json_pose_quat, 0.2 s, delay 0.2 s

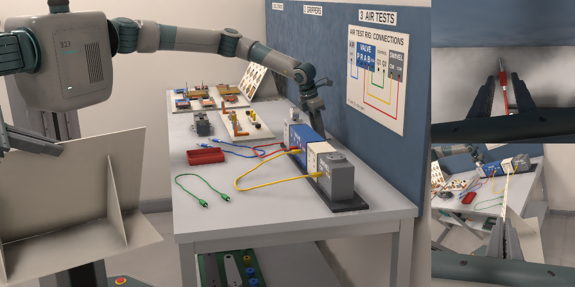R 524 -424 1163, 14 86 -49, 76 -41 -50, 3. L 638 678 886, 17 19 -97, 75 -66 0, 34. Base. Camera 1332 -977 1450, -56 77 -31, 82 57 -6
{"right": {"position": [0.524, -0.424, 1.163], "rotation": [0.427, -0.797, -0.333, -0.268], "gripper": 0.003}, "left": {"position": [0.638, 0.678, 0.886], "rotation": [0.053, -0.903, -0.410, -0.118], "gripper": 0.034}, "base": [0.000, 0.000, 0.000]}

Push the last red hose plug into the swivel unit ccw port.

{"right": {"rotation": [0.429, -0.797, -0.332, -0.267], "gripper": 0.000}, "left": {"position": [0.638, 0.678, 0.876], "rotation": [0.053, -0.902, -0.410, -0.120]}}
